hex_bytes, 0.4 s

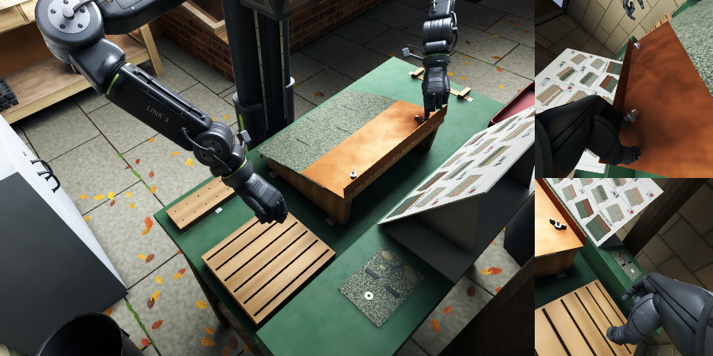R -44 623 430, 0 100 1, 84 0 -54, 29, tips 12 10 104, 13 68 105, 5 36 62, -8 34 56, -18 33 50. L 391 660 772, 12 98 -15, 27 11 96, 21, tips 13 -13 104, 14 -57 104, 5 -36 62, -8 -34 55, -18 -32 50. Base. Camera 1625, -6 76 65, 100 8 0

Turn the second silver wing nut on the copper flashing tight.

804808800800800800A2C8008008008008008008008008008008008008008008009027B480A7FF80E86DAB08008008007F87A1806800800800800800800800800800800800800
